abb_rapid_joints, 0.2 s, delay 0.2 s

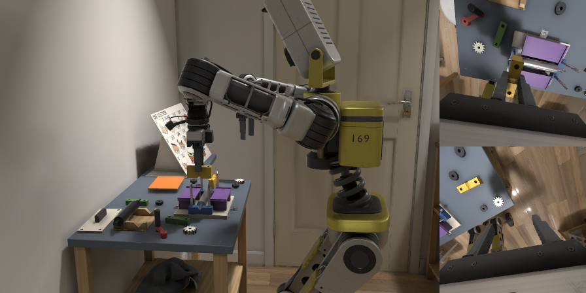R joints 66 84 -51 118 -85 105 43, 340 -380 187, 0 0 -100, -17 -99 0, 75. L joints 117 21 -113 104 -68 73 80, 401 51 166, 0 0 -100, 11 -99 0, 20. Torso joints 374. Base. Camera -12 1292 511, 26 -94 -21, -96 -26 -2
T_ROB_R: MoveAbsJ [66.2,84.0,-51.0,117.7,-84.9,104.9,43.2], vmax, fine, tool0;
T_ROB_R: g_MoveTo 75.1;
T_ROB_L: MoveAbsJ [117.0,21.2,-112.8,103.6,-67.5,73.4,80.1], vmax, fine, tool0;
T_ROB_L: g_MoveTo 19.6;
Set_torso [374.1];
Set_base [0.0,0.0,0.0];

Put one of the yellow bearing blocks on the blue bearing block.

T_ROB_L: MoveAbsJ [116.3,21.2,-113.3,103.8,-68.5,72.4,80.8], vmax, fine, tool0;
T_ROB_L: g_MoveTo 0.0;
